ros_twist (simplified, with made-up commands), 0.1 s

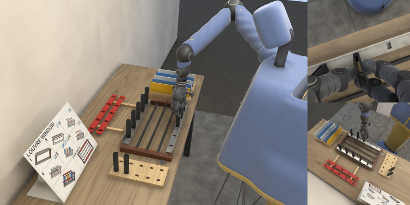R 569 -141 138, -3 7 -100, -2 100 7, 0, tips 0 -14 175, 15 14 178, -15 4 176. Base. Camera -242 1155 1213, 51 -66 -55, -78 -62 3

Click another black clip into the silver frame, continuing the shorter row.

twist: {linear: {x: 0.000, y: 0.001, z: 0.008}, angular: {x: 0.00, y: 0.00, z: 0.00}}
gripper: {position: 0.002}
thumb: {thumb_x: 0.000, thumb_y: -0.020, thumb_z: 0.004}
index: {index_x: 0.000, index_y: 0.023, index_z: 0.002}
middle: {middle_x: 0.000, middle_y: 0.020, middle_z: 0.003}
cmd_vel: {linear: {x: 0.000, y: 0.000}, angular: {z: 0.00}}
